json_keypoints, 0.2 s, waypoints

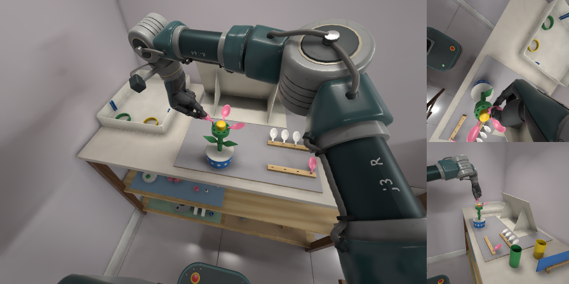R 499 131 231, 0 -80 -60, 21 59 -78, 0, tips 16 38 124, 17 53 126, 7 45 62, -10 43 56, -22 42 51. Base. Camera 129 16 578, 62 13 -78, 21 -98 0
{"arm": {"points": [498.4, 226.4, 303.4, 496.7, 124.8, 238.8, 501.0, 136.6, 223.2], "thumb": [16.4, 38.4, 124.0], "index": [17.4, 53.4, 125.5], "middle": [6.7, 45.1, 62.4], "ring": [-10.0, 42.9, 55.5], "little": [-22.2, 42.1, 51.1]}, "base": [0.0, 0.0, 0.000]}

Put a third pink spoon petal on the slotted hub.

{"arm": {"points": [499.9, 226.3, 299.2, 498.8, 124.2, 235.5, 503.9, 135.7, 220.0], "thumb": [18.6, 48.5, 120.9], "index": [18.6, 43.1, 121.5], "middle": [6.8, 45.1, 62.3], "ring": [-10.5, 42.2, 55.6], "little": [-21.9, 42.2, 51.2]}, "base": [0.1, 0.0, 0.000]}
